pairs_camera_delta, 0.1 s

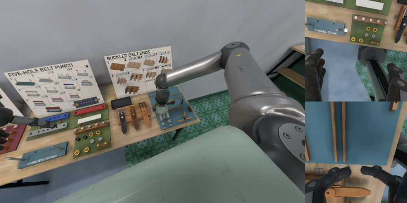R 54 99 726, 1 59 81, 42 73 -54, 16, tips 0 -18 129, 23 102 129, 0 16 131, -23 103 129. L -443 110 358, 0 59 81, 93 -30 22, 126, tips 0 76 145, 23 -74 147, 0 -74 147, -23 -74 147. Base. Head -22 54. Camera 702, 0 -59 -81

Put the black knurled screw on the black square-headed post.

R: position x=+51 y=+3 z=-3 rotation rx=+0.0 ry=-0.7 rz=-1.9 grip=+1 thumb thumb_x=+0 thumb_y=+0 thumb_z=+0 index index_x=+0 index_y=-1 index_z=+0 middle middle_x=+0 middle_y=+0 middle_z=+0 ring ring_x=+0 ring_y=+0 ring_z=+0 | L: position x=+0 y=+0 z=+0 rotation rx=+0.0 ry=-0.1 rz=+0.1 | base forward=+0 left=+0 turn_left=+0.0 | head pan=+0.1 tilt=+0.1
